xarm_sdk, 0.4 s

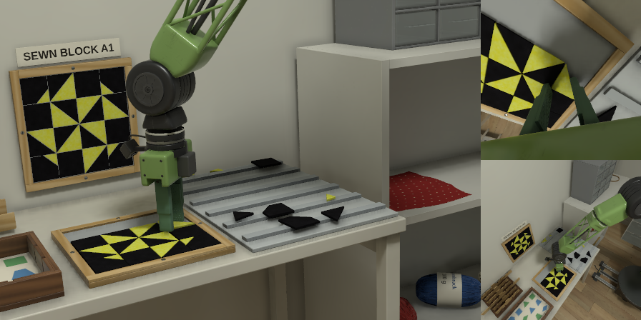R 924 142 16, 1 0 -100, 20 -98 0, 34. Base. Camera 241 1071 442, 49 -83 -27, -87 -49 -5
arm.set_servo_cartesian([924.2, 142.2, 15.8, -179.9, -0.5, 11.6])
arm.set_gripper_position(277)
base.move(0.0, 0.0, 0.0)

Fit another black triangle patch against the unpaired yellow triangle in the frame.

arm.set_servo_cartesian([924.1, 141.9, 20.6, -179.9, -0.5, 11.6])
arm.set_gripper_position(399)
base.move(0.1, 0.0, 0.0)
